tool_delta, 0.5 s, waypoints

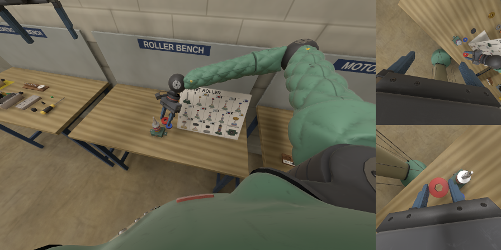R -122 537 437, -36 85 -39, -73 0 68, 47. L -415 144 445, 0 100 0, 95 0 31, 110. Base. Head -18 53. Camera 734, 0 80 60, 100 0 0

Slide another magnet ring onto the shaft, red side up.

R524581503496500506490 L500499500 B500500500
